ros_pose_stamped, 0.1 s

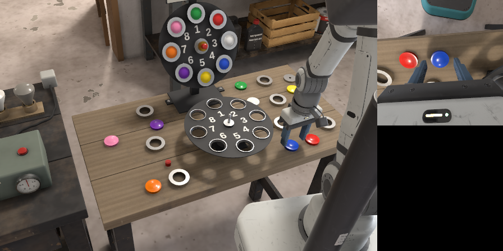R 388 -36 37, 1 0 -100, -23 97 0, 58. Camera -356 446 847, 72 -15 -68, -18 -98 2
pose: {position: {x: 0.3878, y: -0.0358, z: 0.0368}, orientation: {x: -0.117, y: 0.993, z: 0.000, w: 0.003}}
gripper: {position: 0.0584}

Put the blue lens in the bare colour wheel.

pose: {position: {x: 0.3879, y: -0.0358, z: 0.0256}, orientation: {x: -0.117, y: 0.993, z: 0.001, w: 0.002}}
